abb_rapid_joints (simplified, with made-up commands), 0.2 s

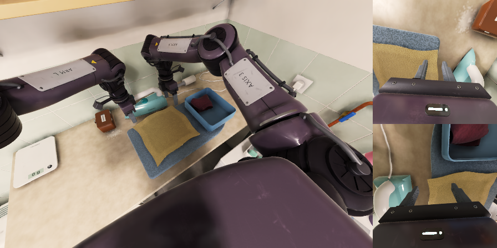R joints 102 11 -130 46 -78 37 22, 617 -203 997, -13 -2 -99, -97 -19 13, 84. L joints 103 -1 -120 55 -74 30 69, 583 23 1002, -5 0 -100, 98 20 -5, 36. Torso joints 791. Base. Camera 123 -35 1491, 50 -27 -82, -47 -88 0
T_ROB_R: MoveAbsJ [101.9,10.5,-129.6,46.1,-77.6,37.0,21.9], v10, fine, tool0;
T_ROB_R: g_MoveTo 84.0;
T_ROB_L: MoveAbsJ [102.9,-1.1,-119.5,55.5,-73.7,29.5,68.6], v10, fine, tool0;
T_ROB_L: g_MoveTo 36.5;
Set_torso [790.8];
Set_base [0.0,0.0,0.0];

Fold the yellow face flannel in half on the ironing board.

T_ROB_R: MoveAbsJ [100.6,4.2,-135.6,38.6,-77.3,44.3,20.2], v150, fine, tool0;
T_ROB_L: MoveAbsJ [102.8,-1.1,-119.5,55.6,-73.5,29.3,68.7], v20, fine, tool0;
Set_base [-0.1,0.1,0.0];
